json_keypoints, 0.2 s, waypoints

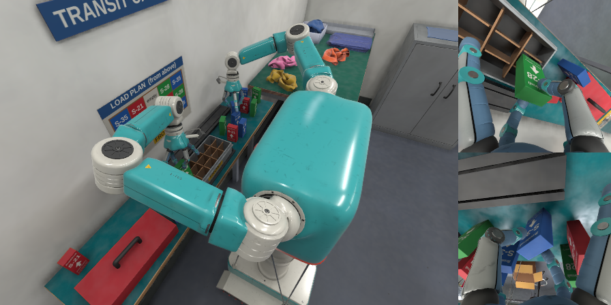R 442 -389 81, -10 14 -99, -80 -61 -1, 33, tips 0 -23 123, 96 0 108, 0 23 123, -92 0 112. L 406 94 131, -18 24 -95, -97 12 21, 19, tips 0 15 124, 87 0 116, 0 -18 124, -91 0 113. Base. Camera -2 472 744, 33 -60 -73, -88 -47 -2
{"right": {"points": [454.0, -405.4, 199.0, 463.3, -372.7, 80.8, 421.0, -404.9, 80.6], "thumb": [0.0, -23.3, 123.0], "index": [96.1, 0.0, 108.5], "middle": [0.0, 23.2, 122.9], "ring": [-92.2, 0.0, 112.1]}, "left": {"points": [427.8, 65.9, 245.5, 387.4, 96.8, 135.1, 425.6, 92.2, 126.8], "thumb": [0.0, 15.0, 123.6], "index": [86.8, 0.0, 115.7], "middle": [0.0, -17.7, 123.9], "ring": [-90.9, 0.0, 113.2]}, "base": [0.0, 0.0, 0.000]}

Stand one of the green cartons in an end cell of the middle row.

{"right": {"points": [453.9, -404.8, 199.5, 463.2, -372.3, 81.3, 420.9, -404.6, 81.1], "thumb": [0.0, -22.9, 123.0], "index": [96.2, 0.0, 108.4], "middle": [0.0, 22.9, 122.9], "ring": [-95.4, 0.0, 108.8]}, "left": {"points": [387.5, 66.2, 214.6, 376.2, 96.1, 98.2, 401.4, 93.1, 97.8], "thumb": [0.0, 9.5, 121.5], "index": [86.5, 0.0, 115.9], "middle": [0.0, -9.6, 120.7], "ring": [-91.3, 0.0, 113.1]}, "base": [0.2, 0.1, -0.001]}
